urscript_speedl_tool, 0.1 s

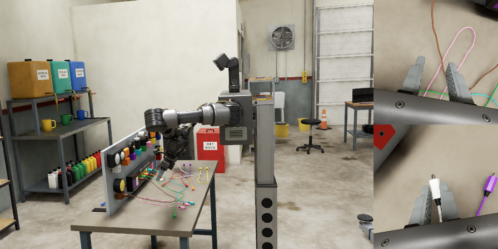R -136 718 2485, -37 80 48, 80 1 60, 14. L -187 600 1756, -49 87 8, 15 0 99, 33. Base. Camera 1584, -1 17 98, 100 5 0

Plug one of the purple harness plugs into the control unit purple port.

speedl(in_tool([0.071, 0.279, 0.080, -0.84, 0.02, 1.15]), a=5) # right
rq_move(238) # right
speedl(in_tool([0.000, 0.000, 0.000, 0.00, 0.00, 0.00]), a=5) # left
rq_move(178) # left
set_base([0.000, 0.000, 0.00])
